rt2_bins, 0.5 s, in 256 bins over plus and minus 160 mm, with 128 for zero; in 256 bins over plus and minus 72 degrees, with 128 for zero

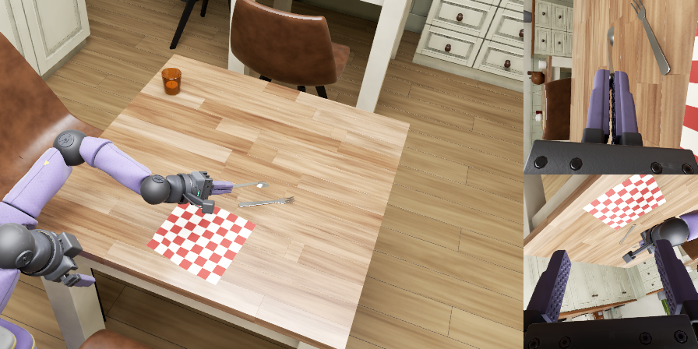R 371 80 264, 9 51 -85, -84 50 22, 68. L 480 480 106, 67 67 -32, -6 -37 -93, 2. Camera 792 -330 1056, -19 67 -72, 93 35 8

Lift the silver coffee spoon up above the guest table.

0 130 128 158 128 128 128 2 129 128 157 128 128 128 254
